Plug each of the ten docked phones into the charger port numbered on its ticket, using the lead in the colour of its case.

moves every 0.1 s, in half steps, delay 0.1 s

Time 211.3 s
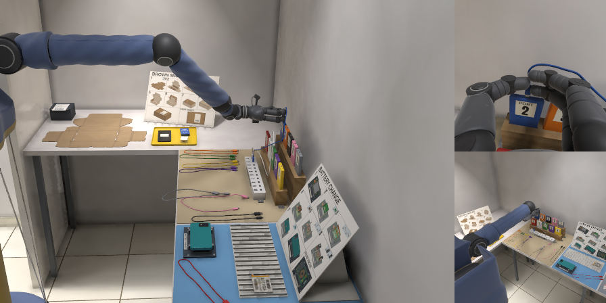C525 R575692775599506516516493402000t500488659i515505659m485511660e446599689

R497504497
R498506499
R496508499
R495512497
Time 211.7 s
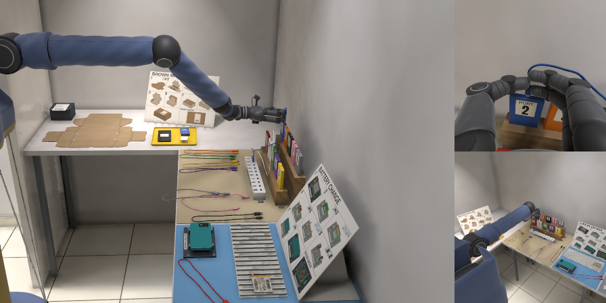C525 R575692775599506515516493401000t500488659i515505659m485511660e446601689

R495514497
R497516497
R497518497
R497516497
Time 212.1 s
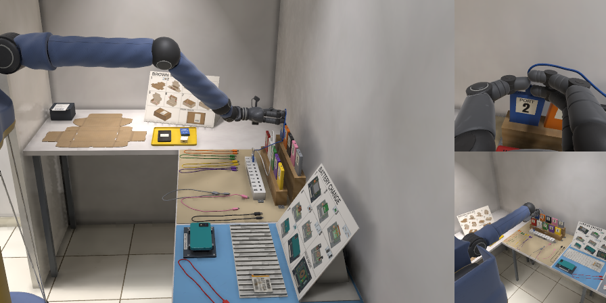C525 R575694775599506515516493401000t500488659i515505659m485512660e446603689

R495520497
R497496497500500500500
R497496497
hold
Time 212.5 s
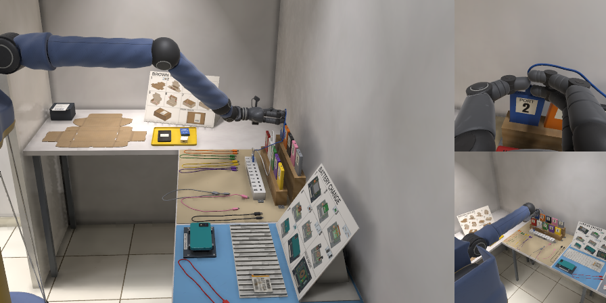C525 R575694775599506515516494401000t500488659i515505659m485512661e446604689

hold
hold
hold
R497494497
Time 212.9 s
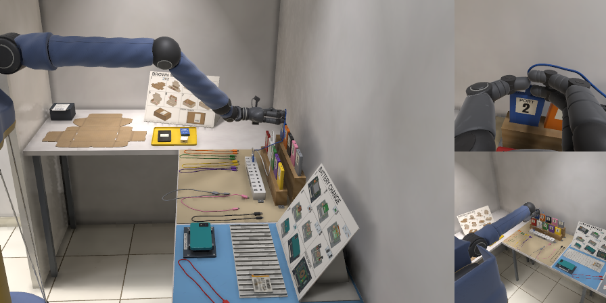C525 R575694775599506515516494401000t500488659i515505659m485512661e446603689

hold
hold
hold
hold
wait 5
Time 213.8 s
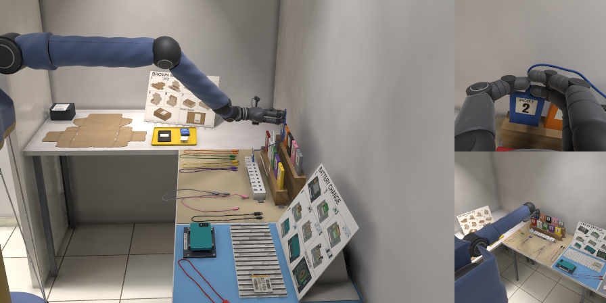C525 R575694775599506515516494401000t500488659i515505659m485512661e446602689

Rt500500498i500505500m500499498
Rt500493500i500512501m500506499
Rt500490502i500514502m500509500
Rt500491501i500511502m500509501
Ri500506501
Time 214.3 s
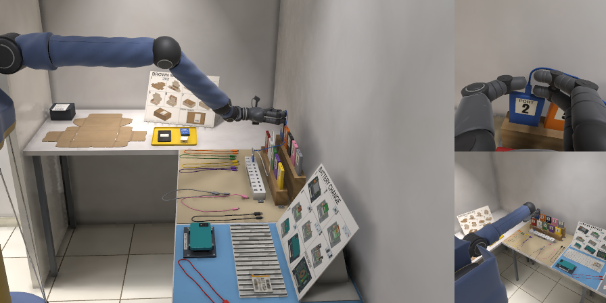C525 R575693775599506515516493401011t500482659i515515659m485516660e446602689

Rm500502500
hold
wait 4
R482494494
R451494491
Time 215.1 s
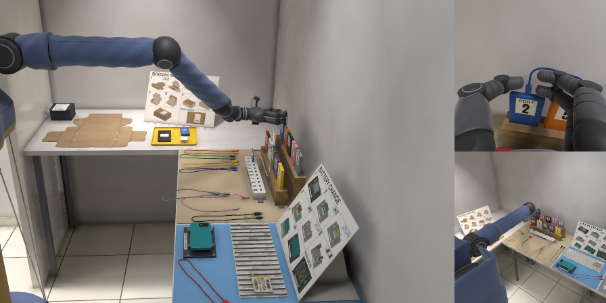C525 R575693775599506515516493401021t500477659i515521661m485521660e446602689

R420490491498500509500
R394486489497500523500
R391474485501502539500
R410466485506506552500e481396480
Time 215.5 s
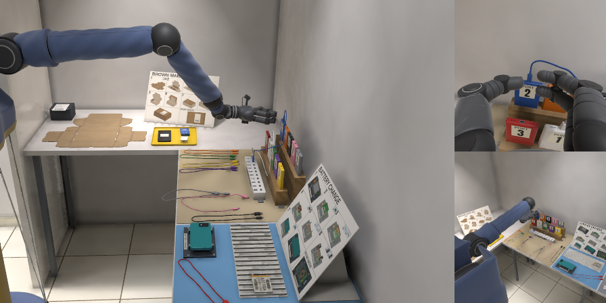C525 R560693773598513516517494402021t500477659i515521661m485521660e444586689

R429460486508510560500e477404483
R434462483511514563500e478422468
R437464470523524569500e481444449
R442466456532534571500
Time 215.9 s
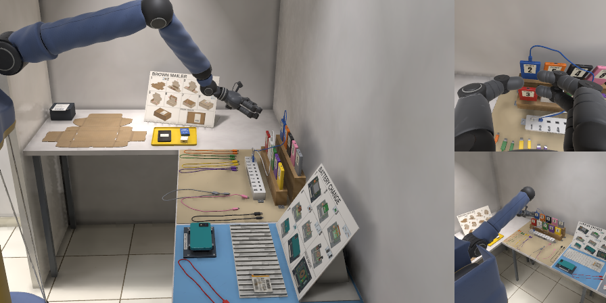C525 R544687770588544514514504401021t500477659i515521661m485521660e439562683

R446472447537548569500
R449480442541562568500
R455486441542576564500e502514465
R458492444540588556500e506524474
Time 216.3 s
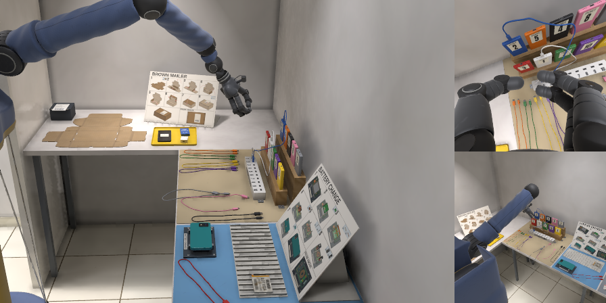C525 R531683759556582508470530409021t500477659i515521661m485521660e436555669

R461492448536596547500
R463492449530600540500
R463494451525604535500
R464494453522608532500
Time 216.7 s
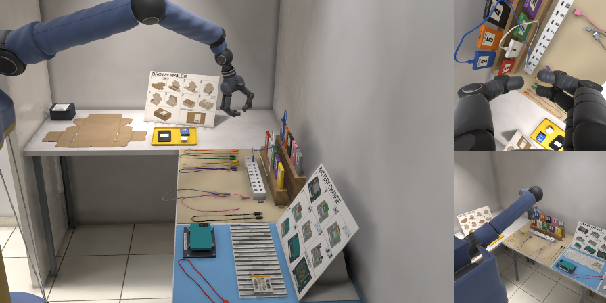C525 R522682747529596505412528461021t500477659i515521661m485521660e436558660

R467494457519608526500
R467494459513606521500
R468496462509604518500
R468496462506602515500e509540487
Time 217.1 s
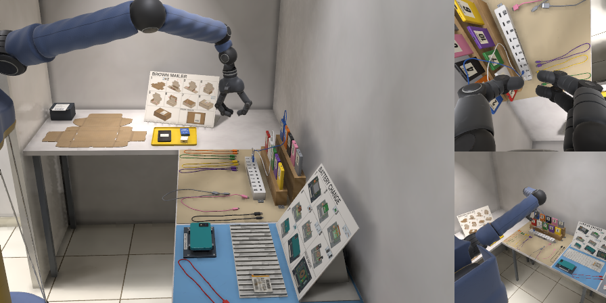C525 R515681738513599503409510541021t500477659i515521661m485521660e436563653

R469496464505602513500
R471496464505600511500
R471496464504598509500
R471496464502596508500
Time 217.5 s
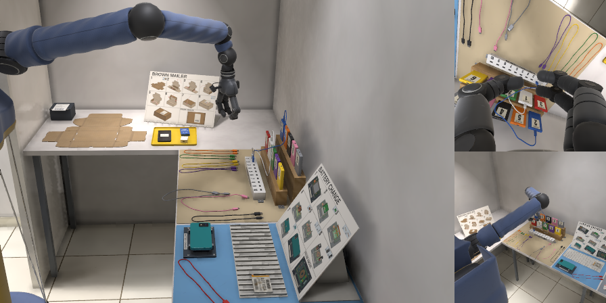C525 R509681730505600501463501593021t500477659i515521661m485521660e436568646

R470494462501596506500
R468494462501594506500
R468496462501594504500e494522468
R468496460499588504500e492518469
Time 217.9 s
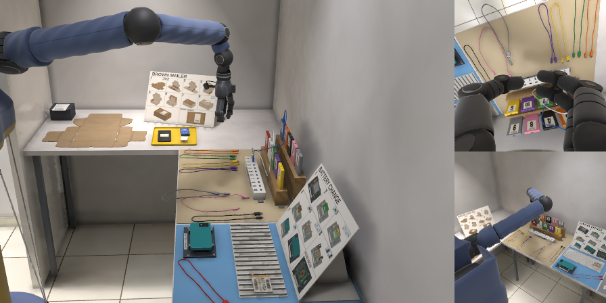C525 R503681722502600501534499594021t500477659i515521661m485521660e434570637

R462496454499568502500e485488471
R460496454500546502500e477458475
R474494469500522502500e485468489
hold
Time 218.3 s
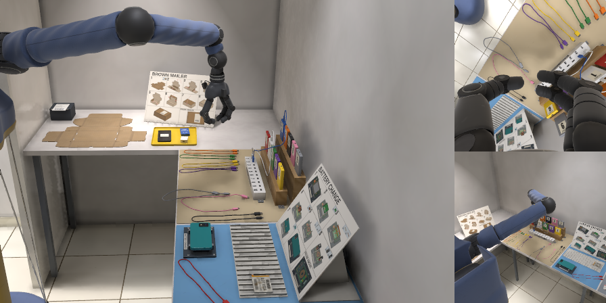C525 R496681712501600500577499564021t500477659i515521661m485521660e429567628

R499500502500500500500
R500500502
hold
hold
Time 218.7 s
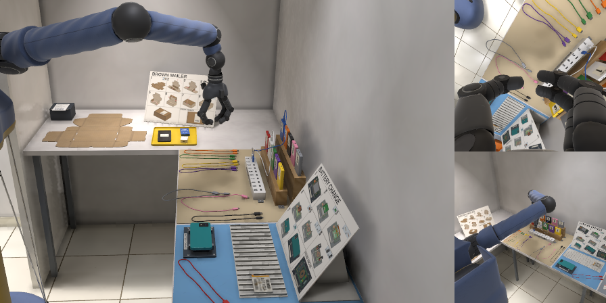C525 R495681711501600500579499562021t500477659i515521661m485521660e429565627

hold
R494494501
R494494501
hold
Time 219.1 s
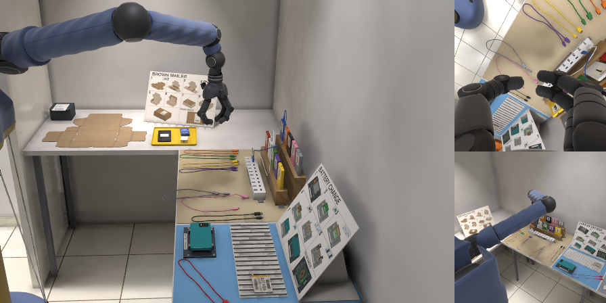C525 R495680711501600500578499562021t500477659i515521661m485521660e428565627

R498496500
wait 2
B499500500
B496500500
B491500500
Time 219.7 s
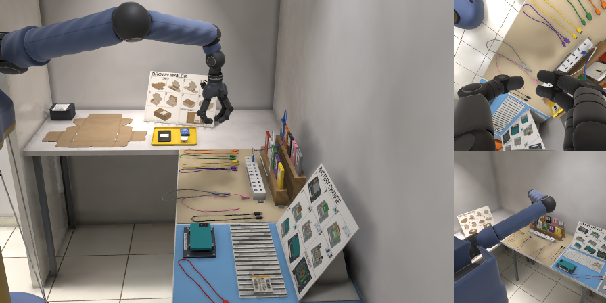C525 R495680711501600500578500562021t500477659i515521661m485521660e428565627

B485500500
B480500500
B475500500
B470500500
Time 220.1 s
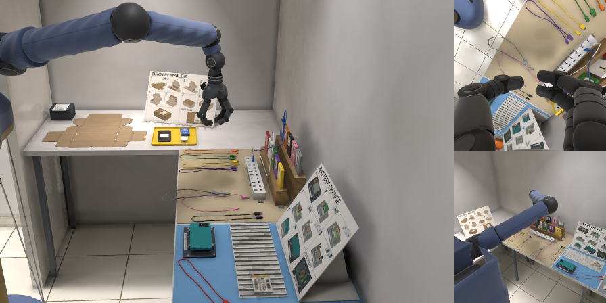C525 R495680706501600500578500562021t500477659i515521661m485521660e428565621

B465500500
B460500500
B456500499
B452500499
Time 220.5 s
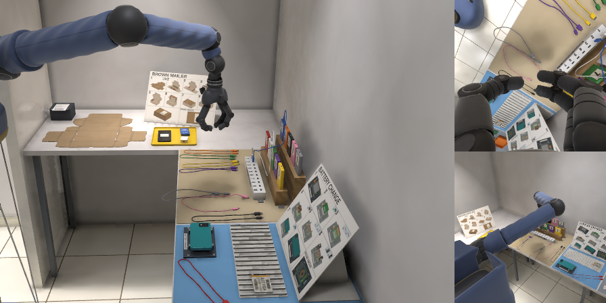C525 R495680690501600500578500562021t500477659i515521661m485521660e429565606

B449500500
B445500500
B442500499
B440500499
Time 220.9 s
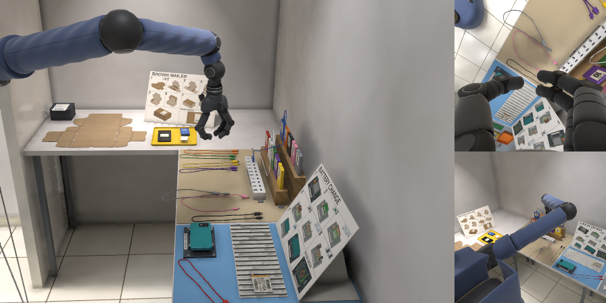C525 R495680667501600500578500562021t500477659i515521661m485521660e429565583

B437500500
B435500500
B434500499
B433500499
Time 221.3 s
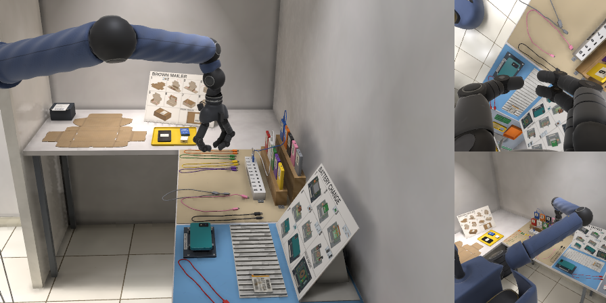C525 R496680640501600500579500562021t500477659i515521661m485521660e429565556

B432500500
B432500500
B431500499
B432500499
